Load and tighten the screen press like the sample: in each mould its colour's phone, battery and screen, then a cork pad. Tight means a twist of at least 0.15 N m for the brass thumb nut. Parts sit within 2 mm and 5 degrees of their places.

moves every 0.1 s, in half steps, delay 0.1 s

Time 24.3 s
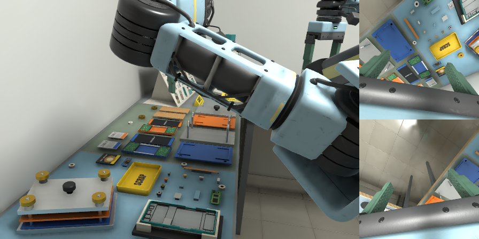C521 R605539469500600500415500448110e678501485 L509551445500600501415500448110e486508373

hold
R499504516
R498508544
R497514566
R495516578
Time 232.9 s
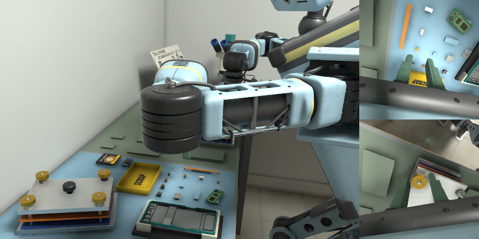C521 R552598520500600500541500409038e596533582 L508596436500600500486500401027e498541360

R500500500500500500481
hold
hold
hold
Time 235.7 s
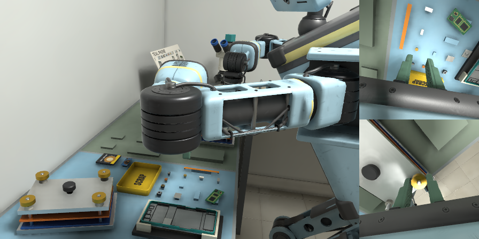C521 R552599520500600500575500566029e596535583 L508596436500600500486500401027e498541360

R499500502500610500500
R499500502500610500500
R499500502502586501500
R500500500502540501500
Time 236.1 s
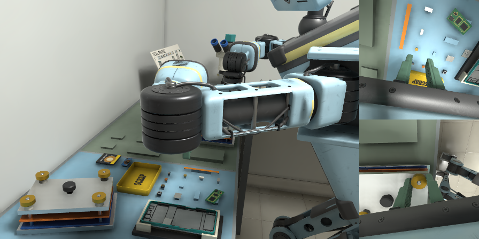C521 R552599520500600500598500481029e596536583 L508596436500600500486500401027e498540360

R500500500500510500500
hold
hold
R499500502500500500510
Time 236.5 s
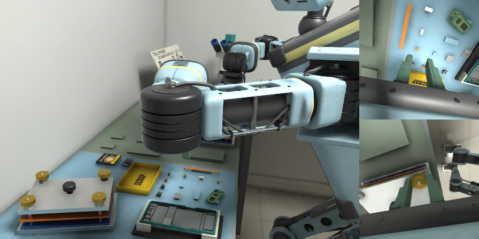C521 R552599520500600500596500472029e596536583 L508596436500600500486500401027e498540360

R499500502500500500509
hold
hold
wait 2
R501474504e506480502 L476496471500494500517
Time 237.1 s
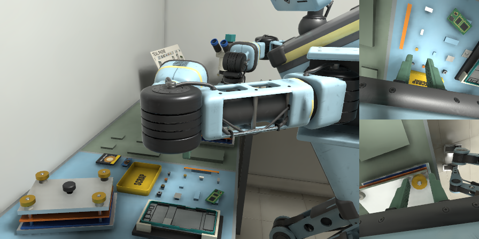C521 R552599520500600500596500472038e596536583 L508596436500600500486500401027e498540360

R502450513e515466505 L450490441500486500500
R504454533 L435486424500482500500
R507474555 L431486421500482500500
R508488578 L429486422500482500500
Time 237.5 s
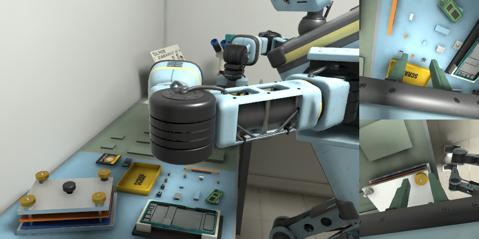C521 R553591524500600500596500472038e600532584 L499594426500600500495500400044e503540349

R507494593 L428486419500482500500
R506496597 L428486417500482500500
R509496595500500500500 L428486417497482501500
R509496595 L428488417497480501500
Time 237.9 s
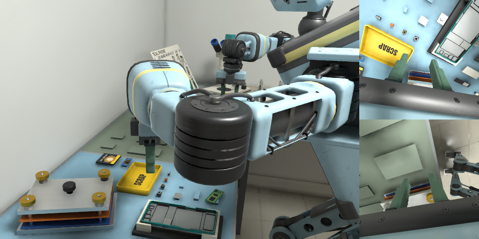C521 R554589543500600500596500472038e616533588 L483591408500600501509501400044e513539337

R509498595e556500504 L428490419500480500500e520490479
R507498582e544500502 L428494417500482500500
R504498564e529500501 L428494417499482502500
R501498536 L430498418497482501500
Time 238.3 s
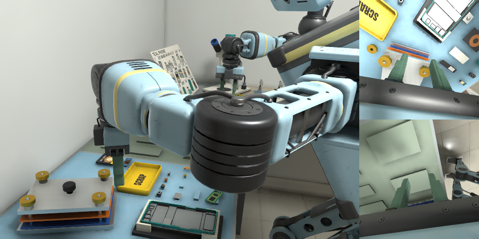C521 R556588563500600500596500472038e628534589 L467588389501600501523500403044e517537331

L428502419499480502500
R500500500 L428512419499480502500
L431524422498480499500
L435544428500484500500
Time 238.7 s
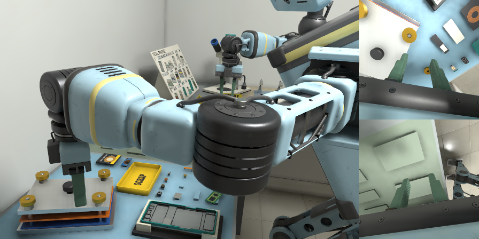C521 R556588567500600500596500472038e630534589 L452589371500600500537500407044e517538331

L443560437499486502500
L457560452497490501500
L471552467499494502500
L484534484499496502500
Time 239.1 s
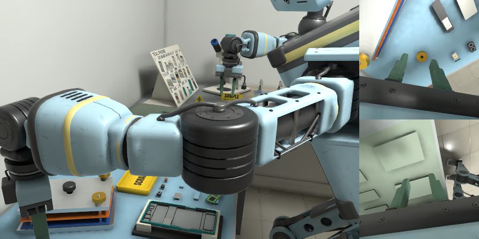C521 R556588567500600500596500472038e630534589 L439601356501600500547500412044e512542337

L492516493
L496506499
hold
hold
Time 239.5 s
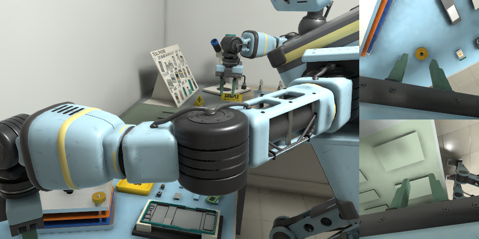C521 R556588567500600500596500472038e630534589 L437605354500600500549500413044e512543338

hold
L505516497
L508532494
L506538494
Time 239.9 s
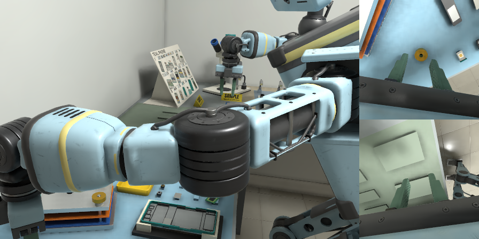C521 R556588567500600500596500472038e630534589 L438607354500600500549500413044e512543337

L503536499e499502502
L499526502
L499514502
hold
